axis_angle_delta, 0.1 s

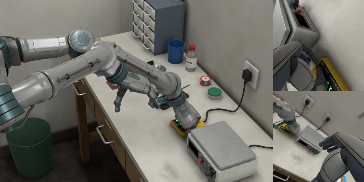R 542 0 319, 0 0 -100, 95 32 0, 93, tips 15 -10 122, 21 103 119, 4 105 123, -13 105 119, -28 101 98. L 732 238 16, 19 39 -90, -53 81 24, 2, tips 18 -32 103, 19 -64 105, 7 -32 70, -8 -28 64, -17 -31 56. Camera 563 -1080 1148, -1 81 -58, 100 2 0

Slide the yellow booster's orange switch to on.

right position: 0.0 0.0 0.0
left position: 0.0 0.0 0.1; rotation: 0.85 -0.50 -0.13 0.1; gripper: 0.0; thumb: 0.0 0.0 0.0; index: 0.0 0.1 -0.1; middle: 0.0 0.0 0.0; little: 0.0 0.0 0.1
